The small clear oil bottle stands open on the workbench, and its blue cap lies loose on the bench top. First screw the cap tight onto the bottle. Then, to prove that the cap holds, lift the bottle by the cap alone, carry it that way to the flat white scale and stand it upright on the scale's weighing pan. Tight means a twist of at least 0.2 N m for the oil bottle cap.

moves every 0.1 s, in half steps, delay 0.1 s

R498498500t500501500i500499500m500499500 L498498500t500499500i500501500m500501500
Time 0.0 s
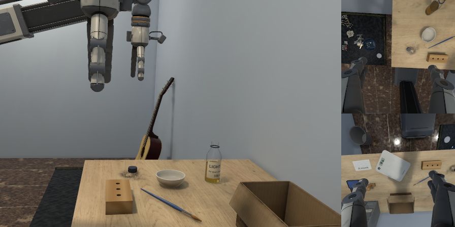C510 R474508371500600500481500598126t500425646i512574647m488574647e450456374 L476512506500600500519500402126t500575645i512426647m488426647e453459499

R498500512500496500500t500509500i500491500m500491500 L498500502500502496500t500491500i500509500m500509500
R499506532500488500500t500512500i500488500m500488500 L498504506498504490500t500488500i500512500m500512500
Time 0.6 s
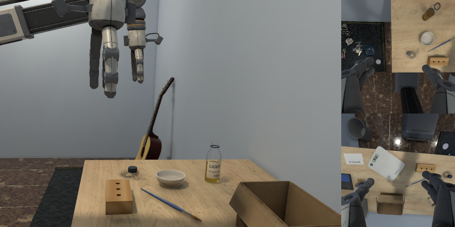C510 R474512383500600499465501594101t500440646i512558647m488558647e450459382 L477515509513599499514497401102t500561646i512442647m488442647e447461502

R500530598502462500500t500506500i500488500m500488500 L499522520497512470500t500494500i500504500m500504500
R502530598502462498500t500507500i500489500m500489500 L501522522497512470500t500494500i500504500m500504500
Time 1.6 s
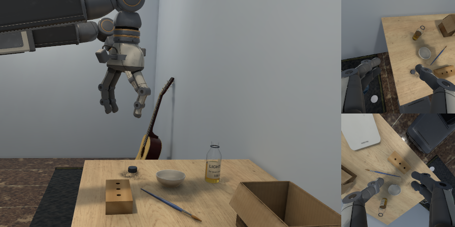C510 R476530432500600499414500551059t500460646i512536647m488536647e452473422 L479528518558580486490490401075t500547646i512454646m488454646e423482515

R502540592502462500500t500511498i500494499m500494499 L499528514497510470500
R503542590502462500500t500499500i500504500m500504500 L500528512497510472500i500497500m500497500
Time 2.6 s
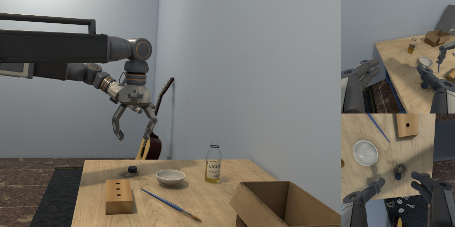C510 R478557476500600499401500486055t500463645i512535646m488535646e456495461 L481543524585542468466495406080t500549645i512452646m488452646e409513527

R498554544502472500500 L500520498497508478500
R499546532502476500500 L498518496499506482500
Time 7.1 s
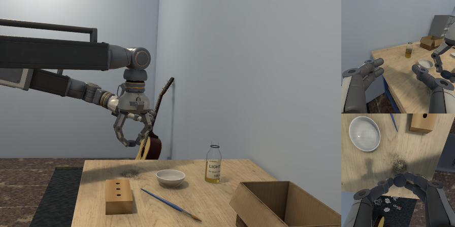C510 R477559479500600500407500463020t500483644i512520646m488520646e455498465 L484550520588526461459500409061t500539645i512461646m488461646e410528529

R492434450 L563530424500498500500
R492450458500500500500 L563530422500498500500
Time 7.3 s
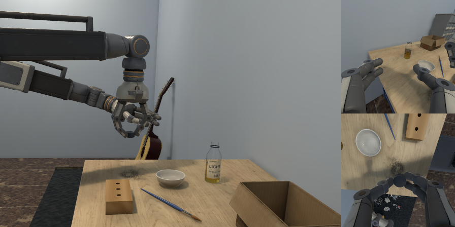C510 R476551474500600500407500463020t500483644i512520646m488520646e454491460 L489553514589526461460500408065t500541645i512459646m488459646e415530524

R493466468 L561530422500496500500
R495476478 L561528422
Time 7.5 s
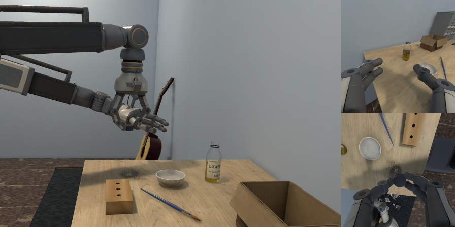C510 R475546470500600500407500463020t500483644i512520646m488520646e453487456 L496556506589526462461500408065t500542645i512459646m488459646e420533517

R496486488 L563528424
L565528426500498500500
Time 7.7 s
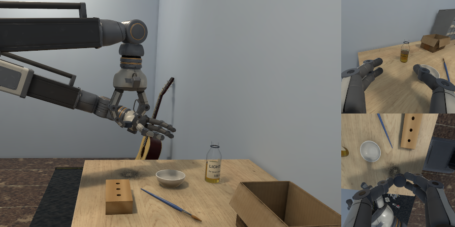C510 R475544467500600500407500463020t500483644i512520646m488520646e453485454 L502560499589526463462500408065t500542645i512459646m488459646e425536511

L561524434500496500500
L554518444
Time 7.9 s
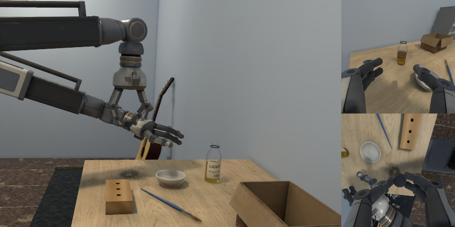C510 R475543467500600500407500463020t500483644i512520646m488520646e453485454 L509563491589526463462500407065t500542645i512459646m488459646e432539505

L546514458
L539510469
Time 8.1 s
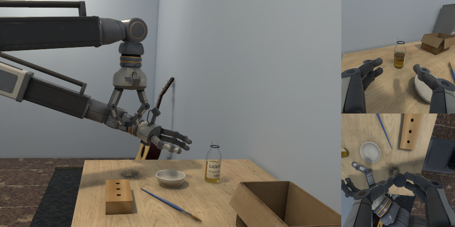C510 R475543467500600500407500463020t500483644i512520646m488520646e453485454 L515565486590526465463500407065t500542645i512459646m488459646e437541500

L527506481
L516502489
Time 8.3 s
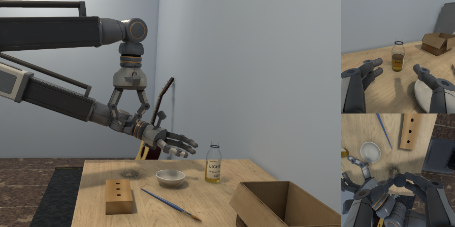C510 R475543467500600500407500463020t500483644i512520646m488520646e453485454 L519567482590526465463500407065t500542645i512459646m488459646e441543497

L506498496
hold
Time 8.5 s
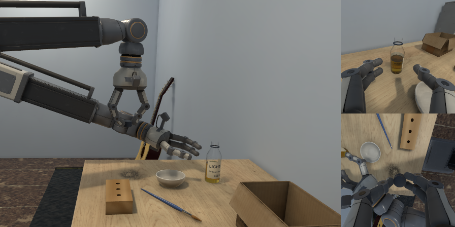C510 R475543467500600500407500463020t500483644i512520646m488520646e453485454 L521567481590526465463500407065t500542645i512459646m488459646e443543496

hold
hold
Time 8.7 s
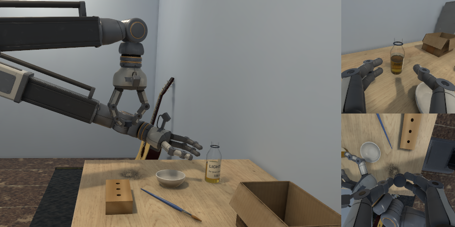C510 R475543467500600500407500463020t500483644i512520646m488520646e453485454 L522567481590526465463500407065t500542645i512459646m488459646e443543496

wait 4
L512498496t500498500i500502500m500502500
L526502491t500491500i500507500m500507500
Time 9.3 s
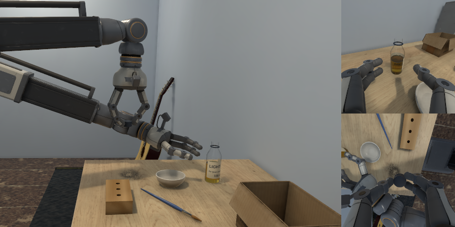C510 R475543467500600500407500463020t500483644i512520646m488520646e453485454 L522567481590526465463500407065t500542645i512459646m488459646e443543496

L541504486t500497500i500502500m500502500
L545506482500498500500t500489498i500509499m500509499
